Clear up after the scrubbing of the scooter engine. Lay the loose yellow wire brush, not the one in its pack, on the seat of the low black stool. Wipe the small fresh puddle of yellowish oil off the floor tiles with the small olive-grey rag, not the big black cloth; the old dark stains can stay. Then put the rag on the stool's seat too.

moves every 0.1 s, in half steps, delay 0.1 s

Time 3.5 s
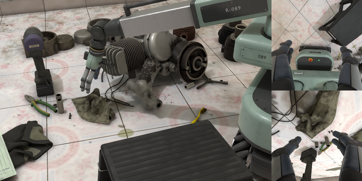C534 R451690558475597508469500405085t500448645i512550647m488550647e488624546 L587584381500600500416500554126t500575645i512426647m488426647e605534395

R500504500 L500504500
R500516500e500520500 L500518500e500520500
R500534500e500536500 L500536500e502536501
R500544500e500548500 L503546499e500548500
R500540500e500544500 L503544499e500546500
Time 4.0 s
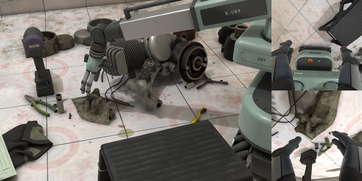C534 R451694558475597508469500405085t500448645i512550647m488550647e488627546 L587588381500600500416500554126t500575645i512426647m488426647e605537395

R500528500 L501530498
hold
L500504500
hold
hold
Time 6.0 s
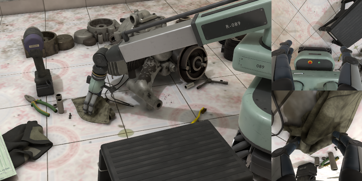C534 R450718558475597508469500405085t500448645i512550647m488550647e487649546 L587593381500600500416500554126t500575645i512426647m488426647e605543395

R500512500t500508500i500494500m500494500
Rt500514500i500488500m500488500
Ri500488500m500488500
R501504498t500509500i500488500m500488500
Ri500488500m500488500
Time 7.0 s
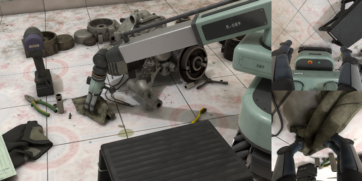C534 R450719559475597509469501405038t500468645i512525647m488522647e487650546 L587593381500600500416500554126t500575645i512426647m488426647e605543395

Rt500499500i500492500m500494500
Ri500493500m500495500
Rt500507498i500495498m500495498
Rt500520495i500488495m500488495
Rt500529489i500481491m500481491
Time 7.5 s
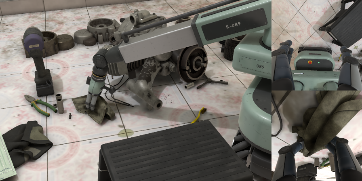C534 R450719558475597508469500405023t500473645i512514646m488512646e487650546 L587593381500600500416500554126t500575645i512426647m488426647e605543395

Rt500527488i500481491m500482491
R501500498t500524490m500482492
R503486499t500523490m500483492
R503468499i500485493
R503442497i500484493
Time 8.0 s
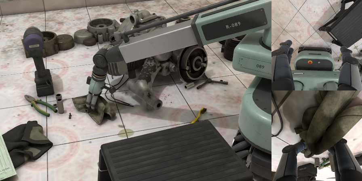C534 R450718558475597508469500405008t500483643i512508644m488508645e487650546 L587593381500600500416500554126t500575645i512426647m488426647e605543395

R503416497m500482492
R506392496499500497500
R513376495497502497500t500523489
R520366493496502494500
R528364490497502492500
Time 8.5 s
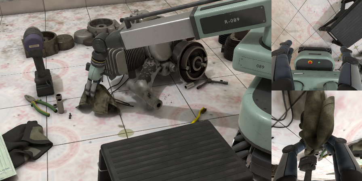C534 R452700557476597507469499405008t500483643i512508644m488508645e489635546 L587593381500600500416500554126t500575645i512426647m488426647e605543395

R540366486495502491500
R551372482494502489500
R567380478491504485500
R580390474490504483500
R591402473489506480500
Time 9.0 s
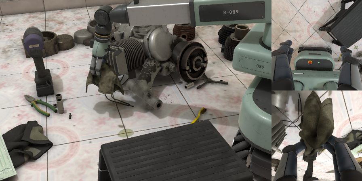C534 R462674554484599503467498406008t500483643i512508644m488508645e494612544 L587593381500600500416500554126t500575645i512426647m488426647e605543395

R601412470489506480500
R610424470489506478500i500483492
R616436470488506478500
R624450471487506475500
R628460473487508473500m500481491
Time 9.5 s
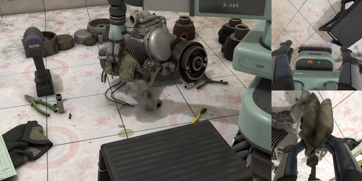C534 R483658548497600496463495407008t500483643i512508644m488508645e507597542 L587593381500600500416500554126t500575645i512426647m488426647e605543395

R633474472486508471500
R632486474486508471500
R633502477485508468500
R634514479483508467500
R632528483484508465500
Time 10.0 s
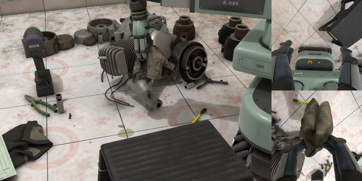C534 R511654542516598486457494410008t500483643i512508644m488508645e523593541 L587593381500600500416500554126t500575645i512426647m488426647e605543395

R629540486484508465500t500523489
R625552486485506463500
R622558488485506463500
R619562489487506464500
R619564489488506467500
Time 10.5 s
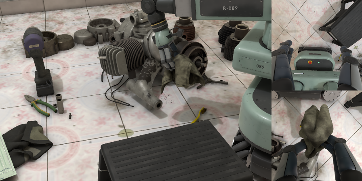C534 R537664538537589473452494413007t500483643i512508644m488508645e535604543 L587593381500600500416500554126t500575645i512426647m488426647e605543395

R617566488490506468500
R613562488489506469500
R602556488492504473500
R591548488494504478500
R574542489496502483500
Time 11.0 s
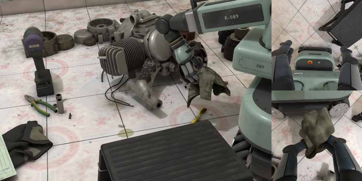C534 R560676536554577465447498415007t500484643i512507644m488508645e547619545 L587593381500600500416500554126t500575645i512426647m488426647e605543395

R556538491
R535526495499500493500
hold
hold
hold
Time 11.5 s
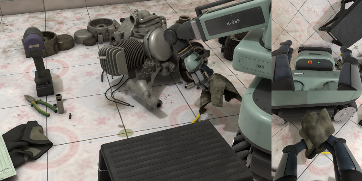C534 R570682534558573463447500415007t500484643i512507644m488508645e553627544 L587593381500600500416500554126t500575645i512426647m488426647e605543395

hold
hold
hold
hold
hold
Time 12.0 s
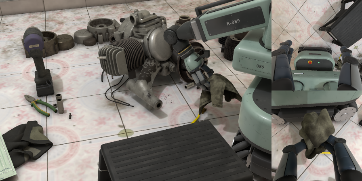C534 R570683534558572463447500415007t500484643i512507644m488508645e553627544 L587593381500600500416500554126t500575645i512426647m488426647e605543395

hold
R503500499
R508516497501502498500
R514536493
R518554488
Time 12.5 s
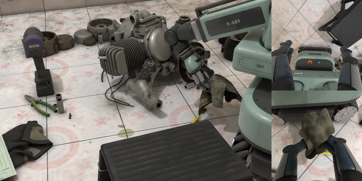C534 R571685534558572463446500416007t500484643i512507644m488508645e554629544 L587593381500600500416500554126t500575645i512426647m488426647e605543395

R518564488501500498500
R509568495502500501500
R494568504503500503500
R476564516505500509500
R462558523506500511500
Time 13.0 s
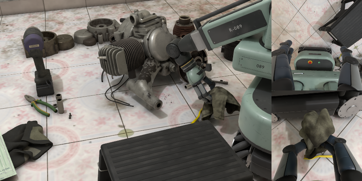C534 R572697533558573463446500416007t500484643i512507644m488508645e554638544 L587593381500600500416500554126t500575645i512426647m488426647e605543395

R454552528508500512500
R450548531508500512500
R448544533507500509500
R448542533507500509500
R454536528
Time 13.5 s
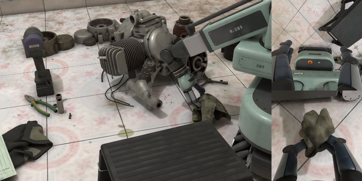C534 R562708539553578467447500415007t500484643i512507644m488508645e549646547 L587593381500600500416500554126t500575645i512426647m488426647e605543395

R460530524504500506500
R474518515
R485508509503502503500
hold
hold
